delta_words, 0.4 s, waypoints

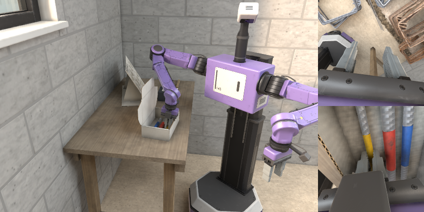R 56 774 1363, -10 99 3, -95 -10 30, 11. L 421 638 763, 0 100 1, -88 1 -48, 52. Base. Camera 801, 0 43 90, 100 0 0

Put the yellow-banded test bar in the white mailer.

R down 8 tipaway 0 close 11 L right 0 B500500500
